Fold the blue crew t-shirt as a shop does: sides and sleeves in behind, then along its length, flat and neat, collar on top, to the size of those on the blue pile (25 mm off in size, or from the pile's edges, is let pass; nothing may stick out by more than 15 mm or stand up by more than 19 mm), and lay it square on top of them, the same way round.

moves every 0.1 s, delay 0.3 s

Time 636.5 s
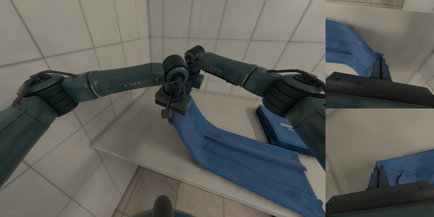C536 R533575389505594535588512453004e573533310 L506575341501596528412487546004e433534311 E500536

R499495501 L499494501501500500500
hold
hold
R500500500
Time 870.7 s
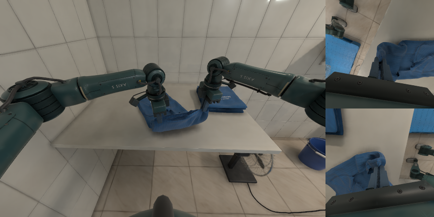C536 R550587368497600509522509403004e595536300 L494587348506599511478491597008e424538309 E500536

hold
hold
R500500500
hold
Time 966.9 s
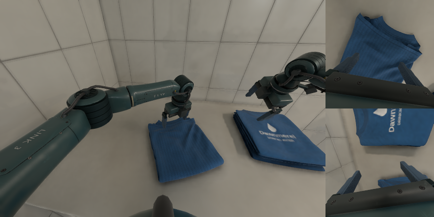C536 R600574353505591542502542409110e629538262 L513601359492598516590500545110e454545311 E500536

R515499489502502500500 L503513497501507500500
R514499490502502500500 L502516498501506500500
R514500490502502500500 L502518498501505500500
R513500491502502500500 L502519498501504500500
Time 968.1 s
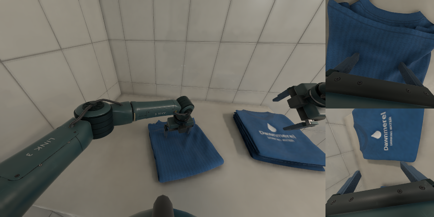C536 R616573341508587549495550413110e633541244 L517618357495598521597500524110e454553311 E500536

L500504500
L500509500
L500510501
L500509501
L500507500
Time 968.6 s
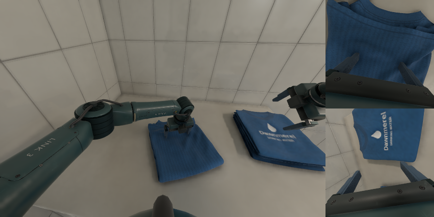C536 R616573341508587549495550413110e633541244 L516619357495598521597500524110e454554310 E500536

hold
hold
L500504500
R501500500
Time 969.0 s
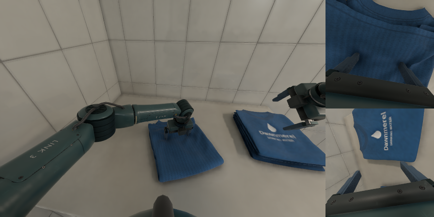C536 R616573341508587549495550413110e633541245 L517622357495598521597500524110e455555310 E500536

L500503500
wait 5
L499502500
hold
L500503500
hold
hold
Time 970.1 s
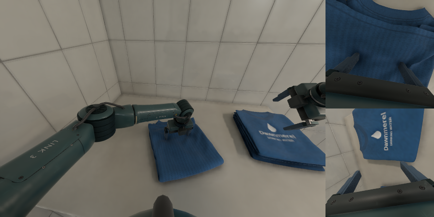C536 R616573341508587549495550413110e633541244 L517622357495598521597500524110e455555310 E500536

hold
L499503500499499500500
L498503500499497500500
L497503500499495500500
L497502500499495500500
L497503500499495500500
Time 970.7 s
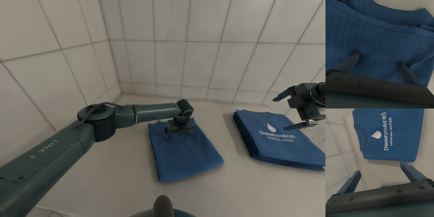C536 R616573341508587549495550413110e633541244 L516622357495598520597500525110e455555310 E500536

L497503500500494500500
L496503500500494500500
L496503500499494500500
L496503500499493500500
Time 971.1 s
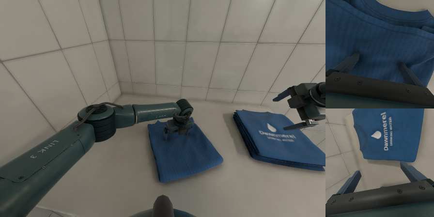C536 R616573341508587549495550413110e633541244 L516622357494598519595500532110e455555310 E500536

L496503500499493500500
L496503500499493500500
L496503500499493500500
L496502500499493500500
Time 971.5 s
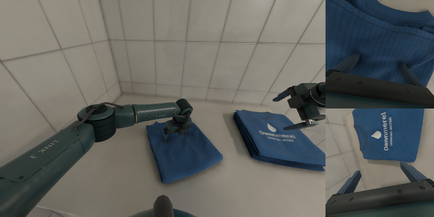C536 R616573341508587549495550413110e633541244 L514622357493598518591500540110e455555310 E500536

L496503500499492500500
L496503500499492500500
L496503499499492500500
L496503499499492500500
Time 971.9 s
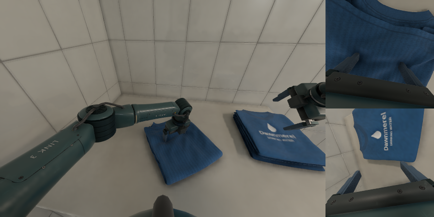C536 R616573341508587549495550413110e633541244 L513622357491598516587500549110e455555310 E500536

L496502500499492500500
L496503500499491499500
L496503499499491499500
L496502499499491500500
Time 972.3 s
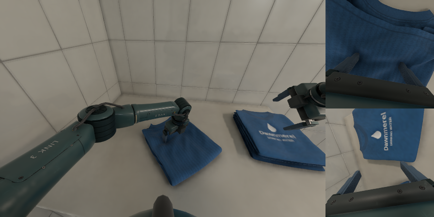C536 R616573341508587549495550413110e633541244 L512622357490599514581500558110e455555310 E500536

L497503499499491500500
L497503499499491500500
L497502499499491499500
L497502499498491499500
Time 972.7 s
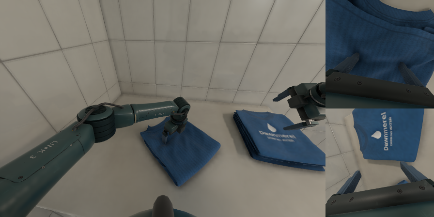C536 R616573341508587549495550413110e633541244 L511622357490599512573500568110e454556310 E500536

L497503499498490500500
L498503499499490500500
L497502499499490499500
L496503499499490499500
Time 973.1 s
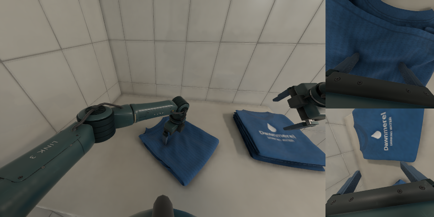C536 R616573341508587549495550413110e633541244 L510622356489599509564500577110e455556310 E500536

L497503498499490499500
L498502498499490499500
L497503498499490500500
L497503498499490500500
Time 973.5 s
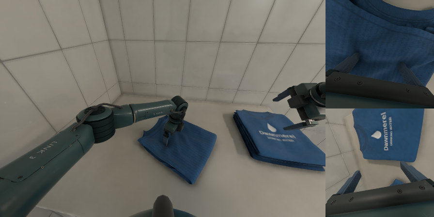C536 R616573341508587549495550413110e633541244 L509622356490599507553500585110e454556310 E500536

L497502497499490499500
L497503497499490499500
L497503497498490499500
L498503497498489499500
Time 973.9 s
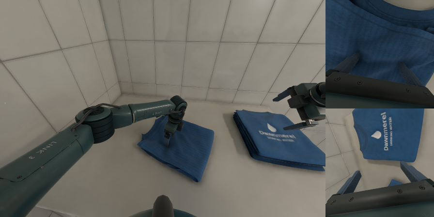C536 R616573341508587549495550413110e633541244 L508622355491599505541500591110e452557310 E500536

L497503497499489499500
L497503496499490499500
L498503496499490499500
L498503496499489499500
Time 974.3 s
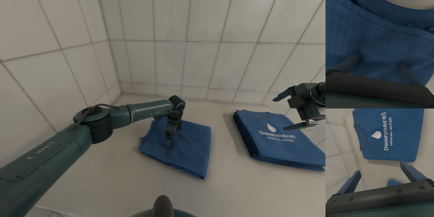C536 R616573341508587549495550413110e633541244 L508622354492600502527500596110e451557310 E500536

L497503497499489499500
L497503497499489499500
L498503496499489499500
L498503496499489499500
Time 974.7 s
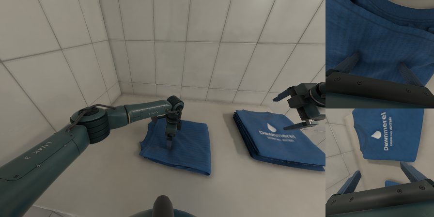C536 R616573341508587549495550413110e633541244 L507622353494600501513500599110e449558311 E500536

L498503496499489499500
L498503495499489500500
L499503495499489500500
L499503495499489500500
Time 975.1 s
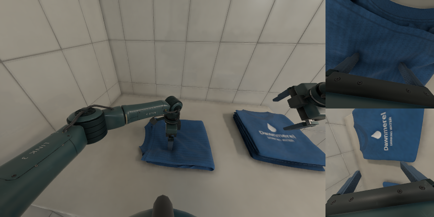C536 R616573341508587549495550413110e633541244 L506622351496600500497500600110e446558311 E500536

L500503495499489499500
L500503494499489499500
L501503494499490500500
L501503496499494500500
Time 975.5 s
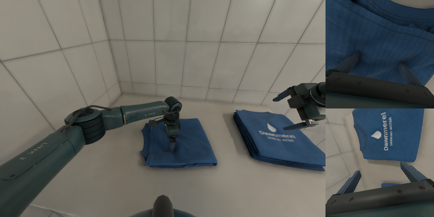C536 R616573341508587549495550413110e633541244 L507622350497600500482500598110e445559311 E500536

hold
L499503498499499500500
hold
hold
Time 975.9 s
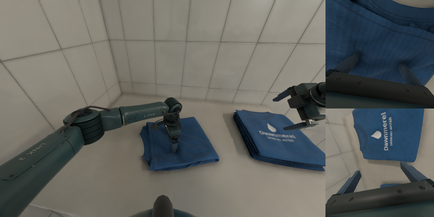C536 R616573341508587549495550413110e633541244 L507622348498600500473500596110e444559310 E500536

L500503499
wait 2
L500503498499499500500
L501503497499497500500
L501503497499496500500
L502503496499495500500
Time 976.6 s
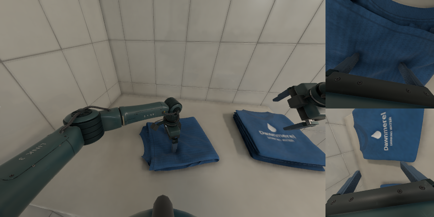C536 R616573341508587549495550413110e633541244 L507622348498600500473500596110e444559311 E500536

L502503495499494500500
L503503494499494499500
L503503495499494499500
L503503495499493500500
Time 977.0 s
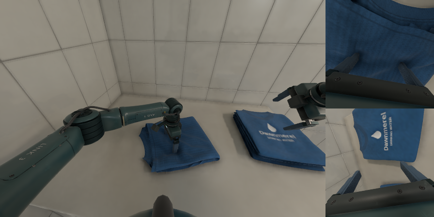C536 R616573341508587549495550413110e633541244 L508622347498600500466500594110e444559310 E500536

L504503494499493500500
L504502494499493500500
L504502494499493500500
L504503494499492499500
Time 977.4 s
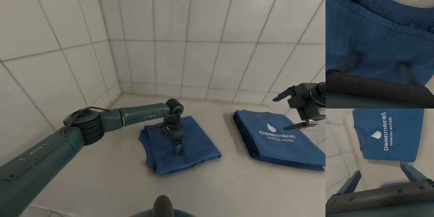C536 R616573341508587549495550413110e633541244 L509622346498600500458500591110e444560310 E500536

L505503494499492499500
L505502494499491500500
L505503494499491500500
L505503494500491499500
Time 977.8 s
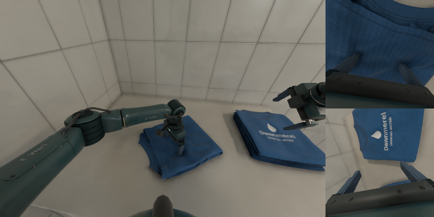C536 R616573341508587549495550413110e633541244 L511622344499600500448500586110e445560310 E500536

L506502494500491499500
L506503494499491500500
L506503494499491500500
L507503494499491499500
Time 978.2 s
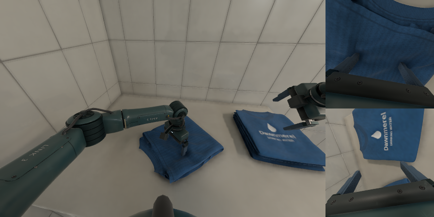C536 R616573341508587549495550413110e633541244 L513622341500600500438500578110e446561310 E500536

L507503494499490499500
L507503494499490500500
L508503494499490500500
L508503495499490500500
